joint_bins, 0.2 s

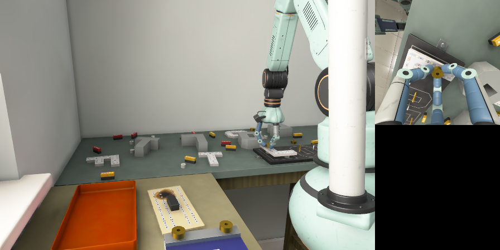R joints 35 24 129 11 22 -12, 288 -217 50, 0 0 -100, 83 -55 0, 19, tips 0 -18 146, 16 9 146, -15 8 146. Torso joints 280. Base. Camera -205 687 381, 70 -66 -25, -69 -73 0

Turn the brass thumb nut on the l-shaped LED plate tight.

128 128 128 128 128 215 7 128 128 128 128 128 128 128 128 128 128 128 128 128
